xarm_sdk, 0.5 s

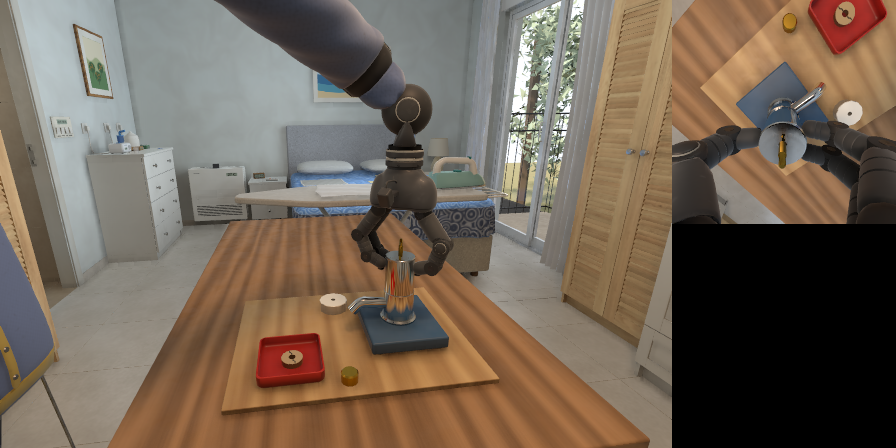R 837 92 947, 0 0 -100, -80 60 0, 43, tips 0 -36 160, 15 30 159, -15 29 159. Base. Camera 699 -468 1197, 5 96 -28, 100 -5 -1
arm.set_servo_cartesian([837.4, 91.8, 947.4, 179.9, 0.2, -127.2])
arm.set_gripper_position(240)
arm.move_thumb(0.0, -36.3, 160.0)
arm.move_index(15.2, 29.7, 159.1)
arm.move_middle(-15.2, 28.8, 159.2)
base.move(0.0, 0.0, 0.0)

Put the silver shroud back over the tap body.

arm.set_servo_cartesian([837.2, 91.1, 945.7, 179.9, 0.3, -127.0])
arm.set_gripper_position(231)
arm.move_thumb(0.0, -36.3, 160.4)
arm.move_index(15.2, 29.7, 158.9)
